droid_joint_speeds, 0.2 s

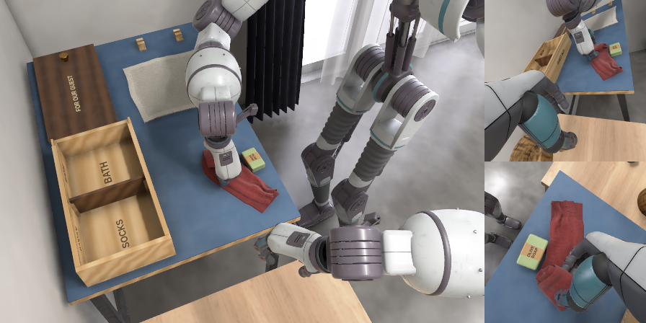R joints 49 24 -63 105 45 -105 -14, 487 -44 42, -12 -66 -75, 14 73 -67, 37, tips 21 29 153, 30 87 154, 6 87 154. L joints 21 64 -18 112 87 -64 -39, 530 344 149, 0 -1 -100, -46 89 0, 52, tips 21 -22 153, 30 -94 154, 6 -94 154. Torso joints 554. Camera 809 630 1038, -30 -51 -80, -86 50 0

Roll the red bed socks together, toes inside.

[0.21, -0.08, -0.16, -0.03, 0.17, -0.01, 0.17, 0.60, 0.000, -0.031, 0.003, 0.000, 0.029, 0.002, 0.000, 0.036, -0.001, 0.00, 0.00, 0.00, -0.02, 0.01, 0.00, -0.01, 0.56, 0.000, 0.000, 0.000, 0.000, 0.000, 0.000, 0.000, 0.000, 0.000, 0.001]
